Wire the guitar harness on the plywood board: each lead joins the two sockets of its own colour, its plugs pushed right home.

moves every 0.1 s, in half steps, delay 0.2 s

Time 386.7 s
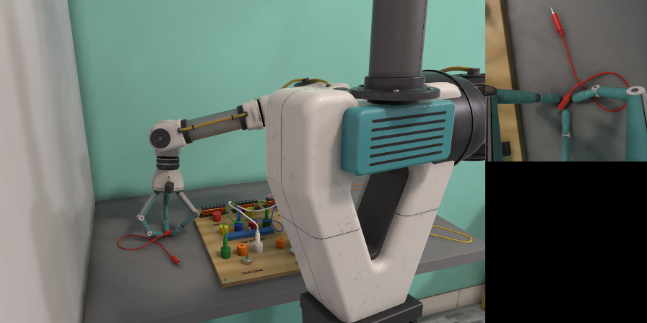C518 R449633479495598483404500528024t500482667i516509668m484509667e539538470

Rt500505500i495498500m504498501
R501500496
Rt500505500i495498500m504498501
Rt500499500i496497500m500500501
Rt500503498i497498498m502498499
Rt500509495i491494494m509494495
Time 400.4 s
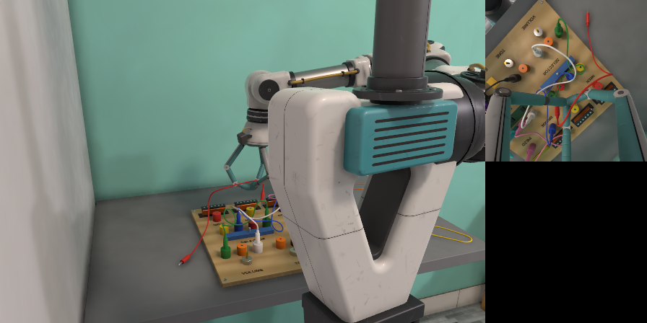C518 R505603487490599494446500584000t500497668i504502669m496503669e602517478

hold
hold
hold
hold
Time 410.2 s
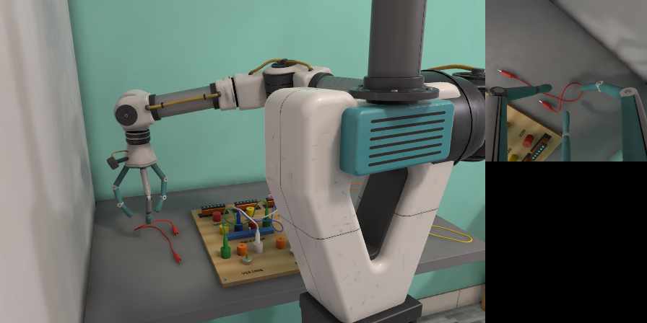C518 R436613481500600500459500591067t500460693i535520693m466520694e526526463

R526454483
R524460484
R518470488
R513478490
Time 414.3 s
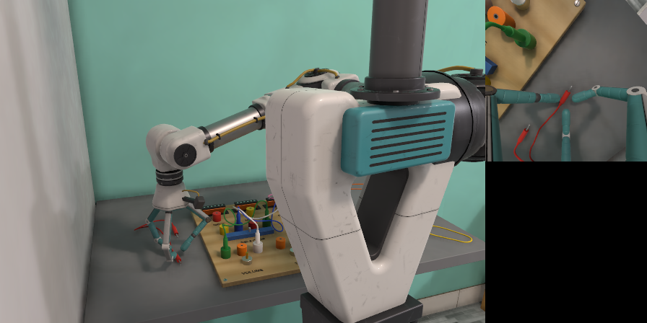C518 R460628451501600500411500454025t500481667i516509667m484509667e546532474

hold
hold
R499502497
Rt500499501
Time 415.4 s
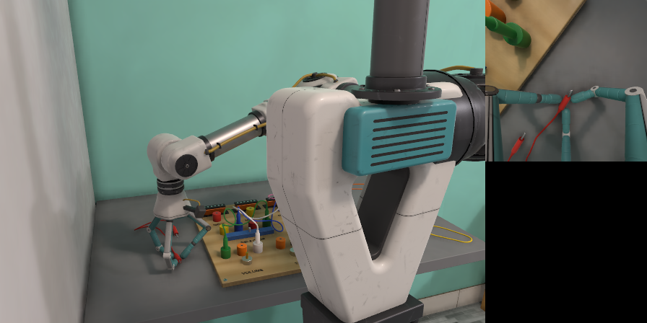C518 R460634451500600500411501454020t500484667i514508667m486508667e545535473

Rt500498500i501500500m504497500
Rm504497500
Rt500499501m504497500
Rt500503499i496497498m503498498
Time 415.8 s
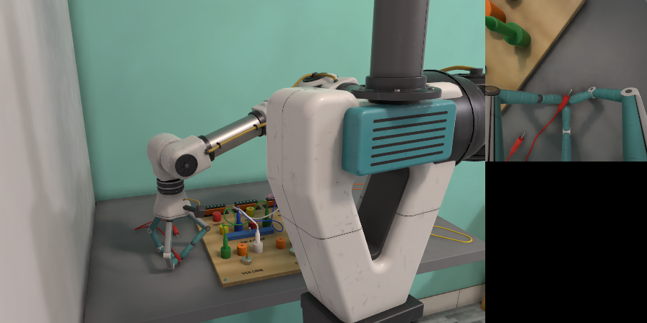C518 R460634451500600500411500454013t500485667i510506667m490506668e545535473

Rt500509495i488493493m509494493
Rt500514491i482490489m514491489
Rt500515491i485491490m515490489
Ri487490491
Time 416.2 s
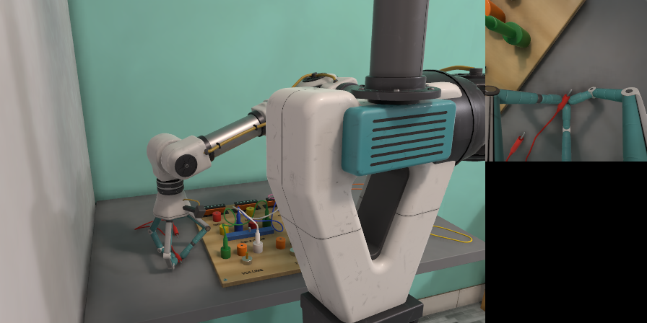C518 R460634451500600500411501454011t500485666i510506666m493505667e545535473

Rt500514493
Ri487490491
hold
hold
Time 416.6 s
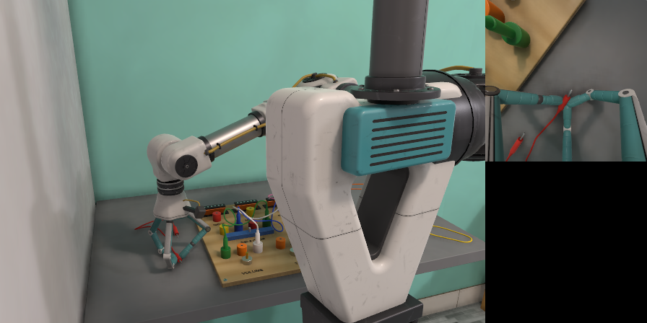C518 R460634451500600500411500454005t500487664i505505664m496505665e545535473

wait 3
R499486497
R499472497
R499444497
R499418497
R500384500e515432506
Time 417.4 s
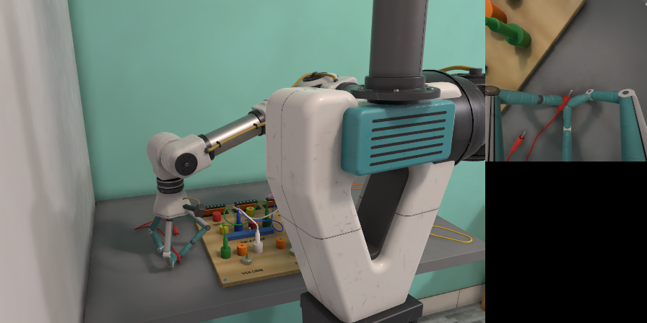C518 R460632451500600500411500454005t500488664i505505664m496505665e545534473

R500366504504500501500e519418506
R508366527512500507500
R520386553523502512500
R530414581533502515500
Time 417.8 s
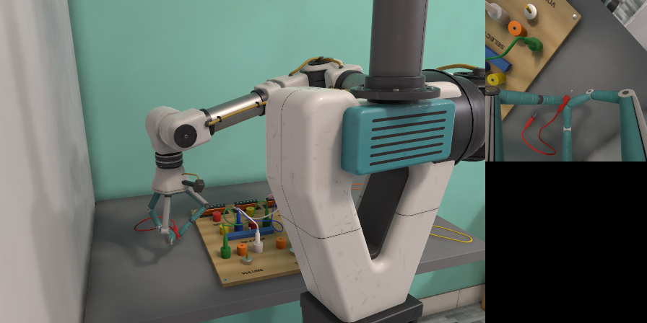C518 R460619451500600500411500454005t500488664i505505664m496505665e547524474

R535440596539502520500
R537462606545502522500
R538478610547504523500
R538488610549504524500
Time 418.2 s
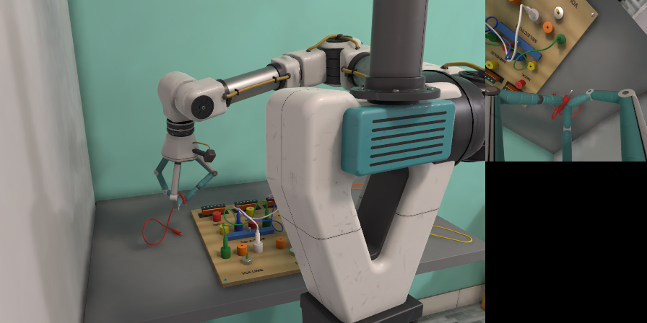C518 R464599464491598517411500454005t500488664i505505664m496505665e557514476

R538494610549502524500
R538502610549502524500e577528512
R537512607547502523500e572536509
R532536597543502522500
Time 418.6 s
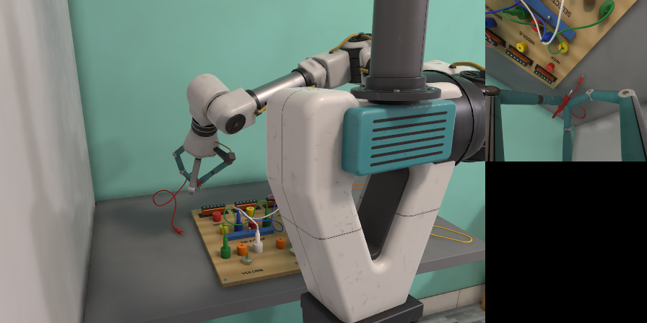C518 R470596485479588543410500456005t500488664i505505664m496505665e571514479

R526562580536502517500
R516590552523502512500
R507600525513500505500
R502586505e492560499
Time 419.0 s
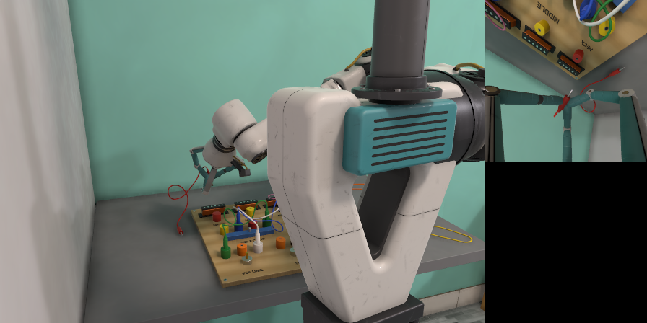C518 R475600504470571563409500458005t500488664i505505664m496505665e581522480

R499560497
R499532497502500501500
hold
hold
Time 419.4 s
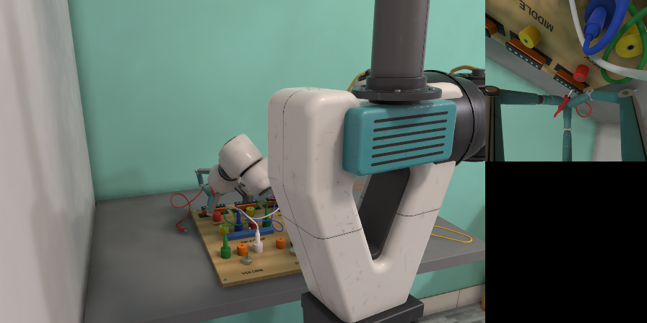C518 R476615508469567567409500458005t500488664i505505664m496505665e580533480

hold
hold
hold
hold
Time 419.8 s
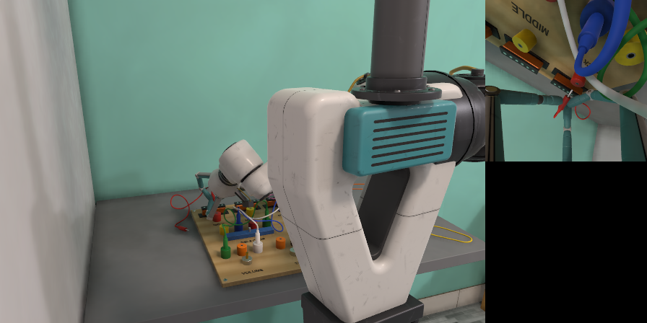C518 R476617508469567567409500458005t500488664i505505664m496505665e580534480

hold
hold
hold
hold
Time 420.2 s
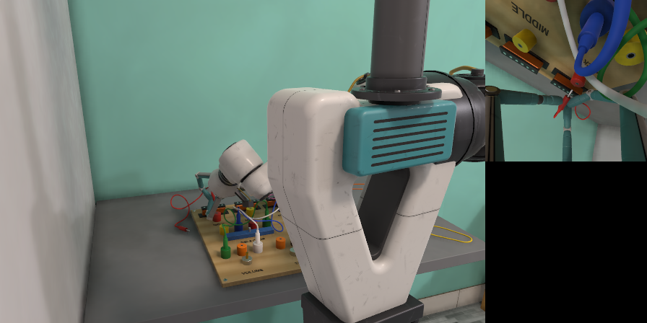C518 R476617508469567567409500458005t500488664i505505664m496505665e580534480

hold
hold
R498504495
R499512493502500501500
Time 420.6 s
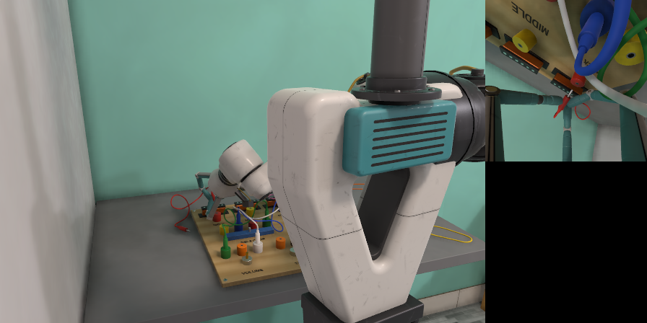C518 R476617508469567567409500458005t500488664i505505664m496505665e580534480

R500516489
R502514490
R502508490
R502506490
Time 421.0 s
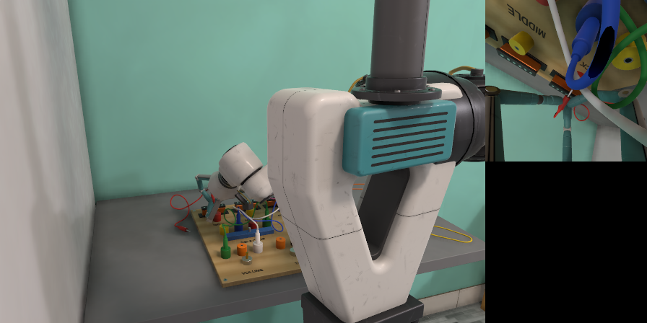C518 R476618507469567568409500458005t500488664i505505664m496505665e580536480

R502506490
R503508488
R502502490
R503500488498500499500
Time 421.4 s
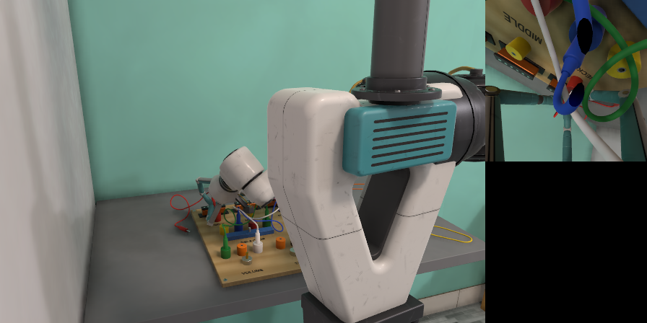C518 R476620506468566568409500458005t500488664i505505664m496505665e580537480

R504498489494500498500
R504498489
R504500491496500499500
R502500490
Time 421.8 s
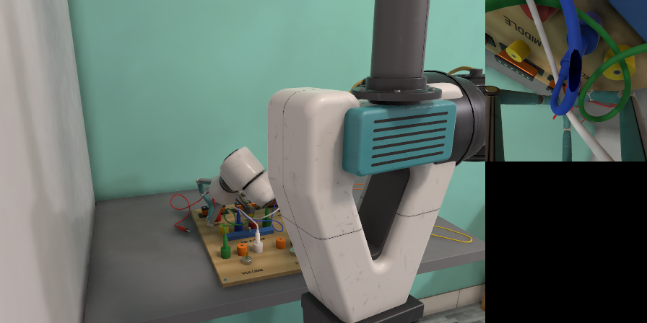C518 R477620505469567567409500458005t500488664i504505665m495505665e580537480

hold
hold
R500502494
hold
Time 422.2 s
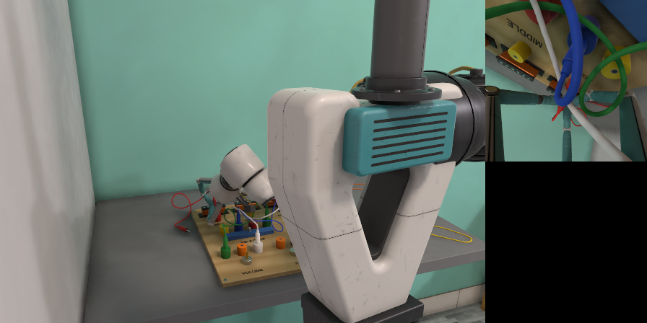C518 R477620504469568566409500458005t500488664i504506665m495505665e580536480

hold
hold
hold
hold
R502500490497500497500
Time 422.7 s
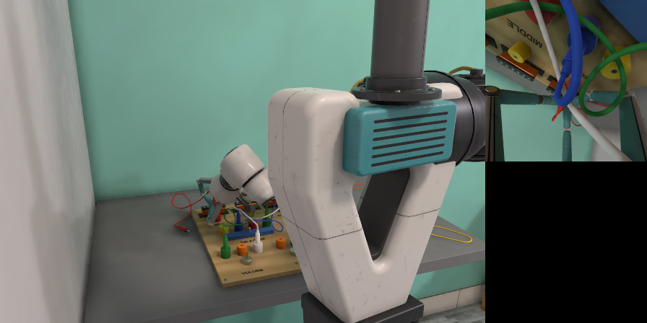C518 R477620504469568566409500458005t500488664i504506665m495505665e580536480

R503500488493500495500
R504498484491500494500
R504498484491500496500
R505498483491500496500
R506500485491500496500e502484501
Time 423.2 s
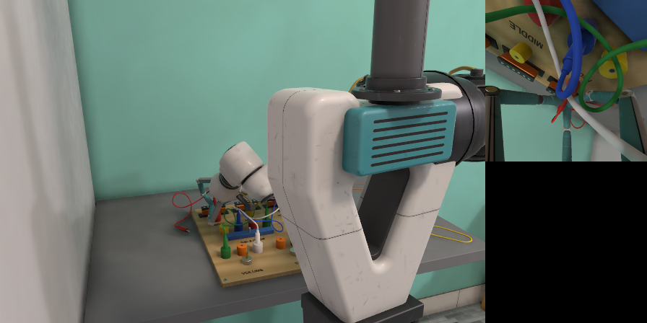C518 R478620504470571564409500458005t500488664i503506665m495505665e580535480

R506500485491500496500e502484501
R505502487493500495500e502490501
R504502489495500496500m515489489
R503504493
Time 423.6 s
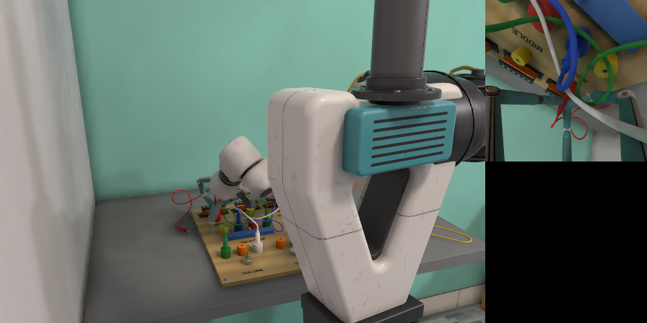C518 R478620502472574560409500458005t500488664i503506665m495505666e580533480

R502506494498500499500
R502508494
R501508498
R501508498
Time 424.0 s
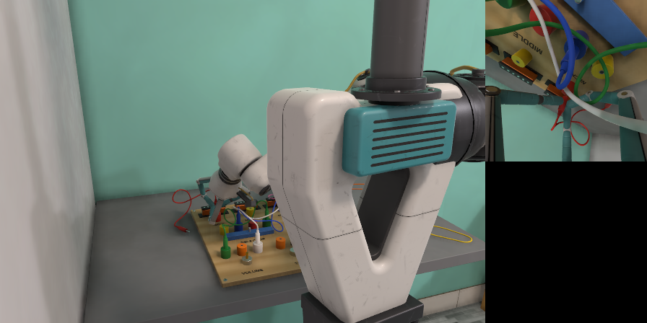C518 R479620501473576559409500458005t500488664i503506665m494505666e580532480

R500506500
R500506500
hold
hold
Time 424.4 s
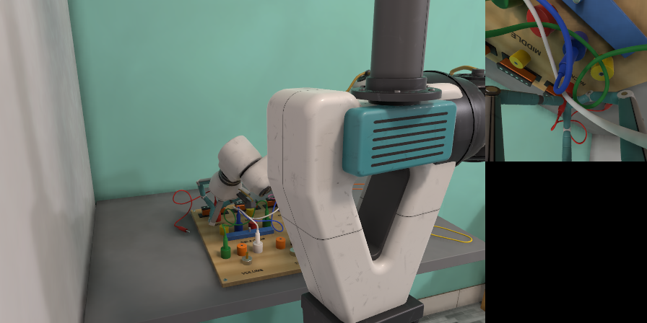C518 R479621501473576559409500458005t500488664i503506665m494505666e580533480

hold
hold
hold
R501504498498500499500t500511495m515490490
R503504499496500499500t500505498i495495496m508495496
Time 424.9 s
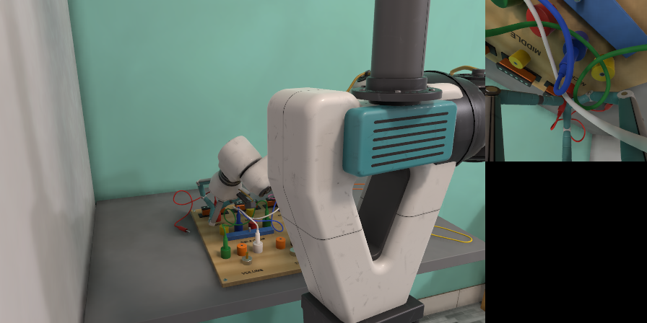C518 R478621501473576559409500458005t500488664i503506665m494505666e580533480

R503504499493500497500t500499500i500500501m501500500
R503502499491500494500i501500500m499500500
R502500501486500492500t500498500i502501500m499500500
R504494501477500488500
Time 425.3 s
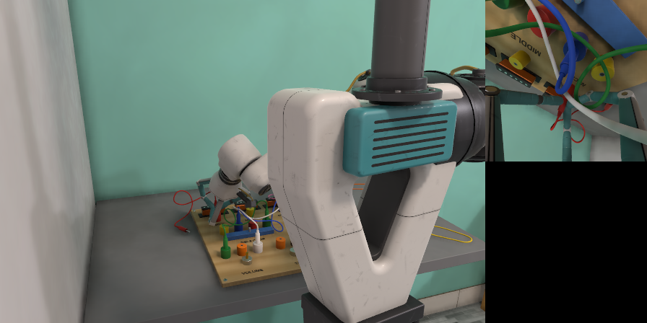C518 R479622501473578557409500458007t500487664i503507666m494506666e581533480

R504490501465500484500
R504486501459500479500
R502484501457500478500e479450498
R503482499457500478500t500502500i499498499e471456497
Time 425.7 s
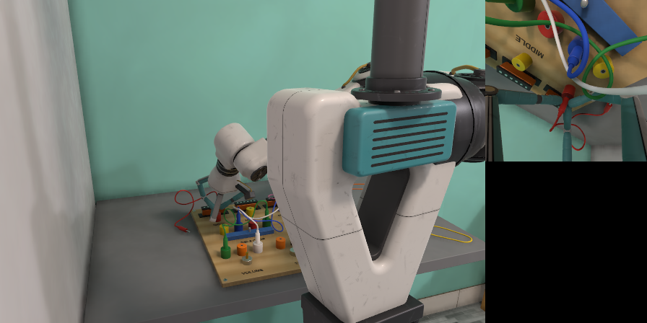C518 R480622500479587545409500458010t500486664i505509666m493507666e580529480

R503480499456500480500t500503500e469466496
R503480497458500481500t500504499i499497498m500499499
R501478496460500482500
R501482496465500484500i498496498
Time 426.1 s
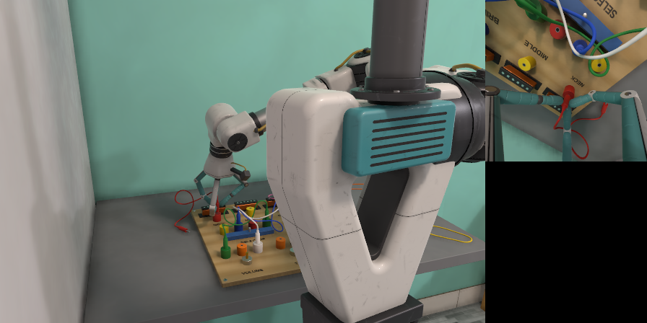C518 R481621499491597521409501458009t500488664i505510666m492507667e576521480

R500484496473500487500t500502500i498496498
R500490496481500493500t500501500i497497498m501499499
hold
Ri498499499m501500500
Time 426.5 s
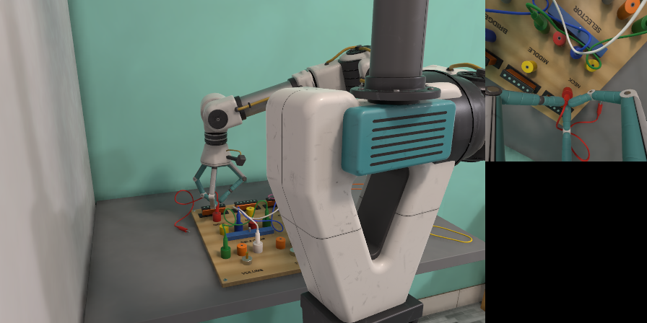C518 R482618498499600502409500458007t500490663i506507666m492506666e570520479

Rt500499500i499500500
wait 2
R499496497t500500504i500496503m502497502
R497494497i504498503
Rt500501503m498500501
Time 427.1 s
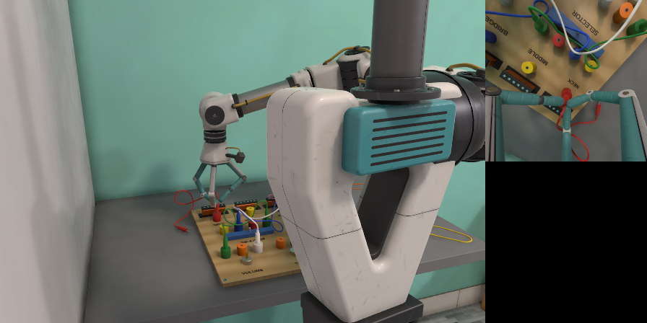C518 R482618497500600499409500458005t500490664i504506665m492506666e569520479

Rt500499500i500499500m500499499
R499500497t500509494i488493492m511493492
R499502497t500516488i479488485m521488485
Rt500514490i482490487m519489487
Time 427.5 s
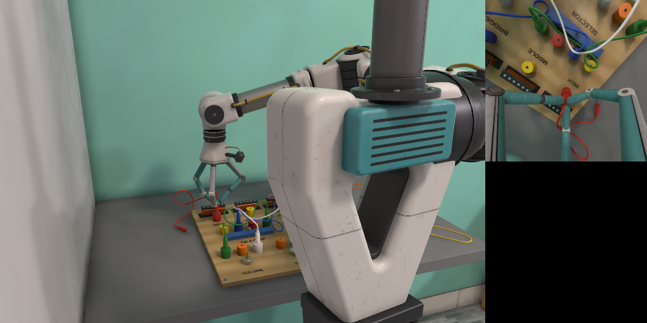C518 R482617497500600499409500458005t500489667i506503667m493504667e569520479

Rt500516489i479489485m522488485
Rt500518488i477487482m524486482
Rt500520486i474486480m527485480
Rt500521484i472484477m529483477
